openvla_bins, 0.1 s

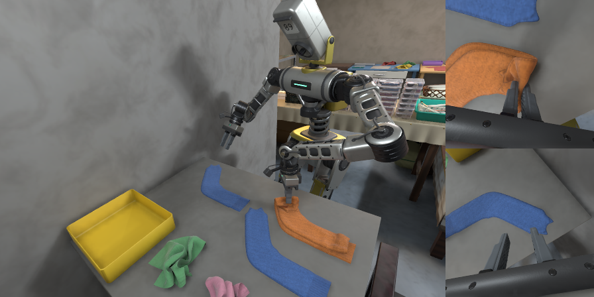R 10 -15 1110, -41 90 12, -53 -35 77, 36. L 261 203 866, 8 94 33, 6 -34 94, 7. Base. Camera 637, -8 -89 -45

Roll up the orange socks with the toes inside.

128 128 128 128 128 128 84 128 128 126 139 127 127 16 128 128 128
